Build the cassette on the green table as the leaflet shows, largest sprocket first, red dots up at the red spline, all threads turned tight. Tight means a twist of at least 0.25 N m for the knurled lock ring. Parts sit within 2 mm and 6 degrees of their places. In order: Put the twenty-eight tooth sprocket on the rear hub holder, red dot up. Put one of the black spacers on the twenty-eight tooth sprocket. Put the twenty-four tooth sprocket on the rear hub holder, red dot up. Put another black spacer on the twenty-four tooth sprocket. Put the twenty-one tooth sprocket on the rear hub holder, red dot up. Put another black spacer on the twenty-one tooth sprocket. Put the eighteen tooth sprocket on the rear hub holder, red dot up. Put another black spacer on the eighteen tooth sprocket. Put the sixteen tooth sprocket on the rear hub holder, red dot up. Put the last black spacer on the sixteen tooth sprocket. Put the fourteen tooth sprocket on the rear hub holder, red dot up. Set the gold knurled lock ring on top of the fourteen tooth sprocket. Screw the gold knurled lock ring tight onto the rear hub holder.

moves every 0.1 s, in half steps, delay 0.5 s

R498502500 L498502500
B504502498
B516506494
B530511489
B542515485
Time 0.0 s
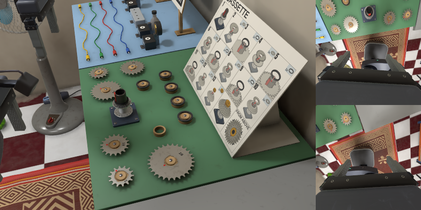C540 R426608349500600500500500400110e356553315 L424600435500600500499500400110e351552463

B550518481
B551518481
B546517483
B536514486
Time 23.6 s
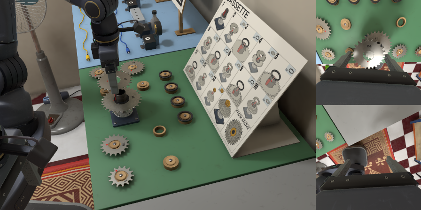C540 R442608317500600500491500400110e364552320 L460639442500600500517500401102e392552474

hold
L498502500
L498506498500498500500
L496512498
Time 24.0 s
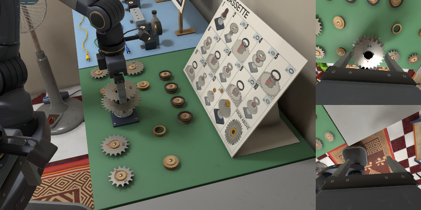C540 R442608317500600500491500400110e364552320 L463643437500600500526500403102e399553470

L498516500
L498524502
L498532502
L498526500
L498516500
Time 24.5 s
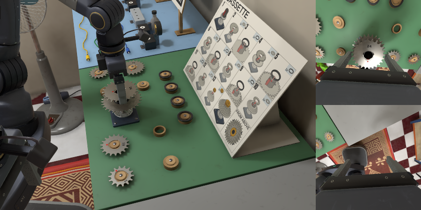C540 R442608317500600500491500400110e364552320 L463643437500600500526500403102e399553470

hold
hold
hold
L498504502500500500510
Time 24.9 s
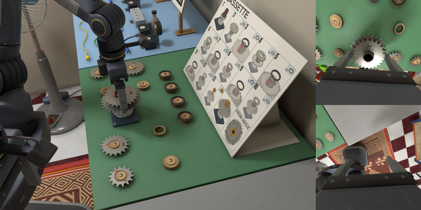C540 R442608317500600500491500400110e364552320 L463648437500600500526500404102e401554470

hold
hold
hold
L506494503
L518480506
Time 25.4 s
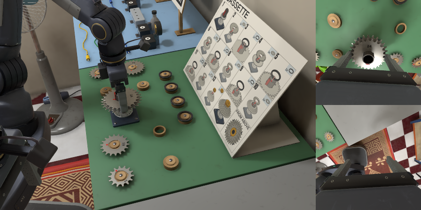C540 R442608317500600500491500400110e364552320 L463650437500600500526500404102e402554470

L541476512
L571486519
L590496524500502500460
L596504527500502500460
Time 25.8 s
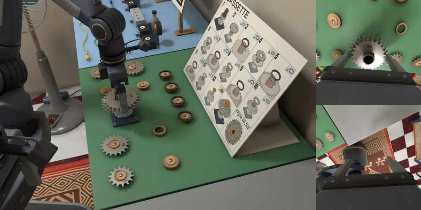C540 R442608317500600500491500400110e364552320 L463650437500600500526500404110e402554470

L596514527500500500460e573538493
L592522527
L584534524500500498460
L572548521500500498468
